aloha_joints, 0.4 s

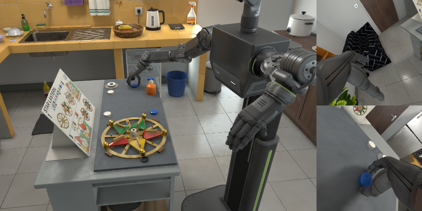R joints -6 54 28 41 86 -55 -65, 319 -704 27, 0 0 -100, 100 -9 0, 38, tips 13 13 104, 20 64 105, 5 64 105, -8 34 56, -18 33 50. L joints 56 119 -39 124 105 -61 16, 358 430 427, 0 0 -100, -100 0 0, 81, tips 13 10 103, 18 -89 104, 3 -90 105, -11 -90 102, -24 -88 86. Torso joints 853. Base. Camera 740 825 830, -31 -80 -52, -93 36 0
[0.970, 2.071, -0.677, 2.167, 1.828, -1.070, 0.283, 1.00, 0.013, 0.010, 0.103, 0.018, -0.089, 0.104, 0.003, -0.090, 0.105, -0.011, -0.090, 0.102, -0.024, -0.088, 0.086, -0.105, 0.950, 0.485, 0.722, 1.506, -0.957, -1.126, 0.48, 0.013, 0.013, 0.104, 0.020, 0.064, 0.105, 0.005, 0.064, 0.105, -0.008, 0.034, 0.056, -0.018, 0.033, 0.050, 0.853, 0.000, 0.000, 0.000]

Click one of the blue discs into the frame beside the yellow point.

[0.970, 2.071, -0.676, 2.167, 1.828, -1.071, 0.283, 1.00, 0.013, 0.010, 0.103, 0.018, -0.089, 0.104, 0.003, -0.090, 0.105, -0.011, -0.090, 0.102, -0.024, -0.088, 0.086, -0.098, 0.947, 0.481, 0.714, 1.504, -0.954, -1.133, 0.42, 0.013, 0.018, 0.104, 0.020, 0.059, 0.105, 0.005, 0.062, 0.105, -0.008, 0.034, 0.056, -0.018, 0.033, 0.050, 0.853, 0.000, 0.000, 0.000]
